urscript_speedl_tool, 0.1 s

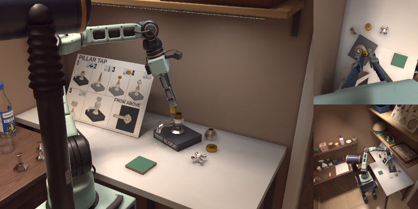R 60 507 1222, 33 94 -4, -9 -1 -100, 16. Base. Camera 689, 0 39 92, 100 0 0

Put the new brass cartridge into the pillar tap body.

speedl(in_tool([0.048, -0.074, 0.011, 0.09, -0.01, -0.18]), a=5)
rq_move(255)
set_base([0.000, 0.000, 0.00])
